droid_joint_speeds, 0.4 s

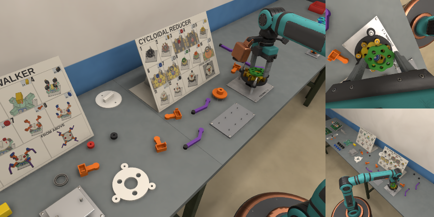R joints 7 -1 101 0 89 -93, 610 -66 103, -15 1 -99, -99 6 15, 77. Base. Camera -38 772 741, 63 -36 -69, -43 -90 7

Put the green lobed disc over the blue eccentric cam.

[0.00, 0.01, 0.02, 0.00, -0.03, 0.00, 0.39, 0.000, 0.000, 0.000]
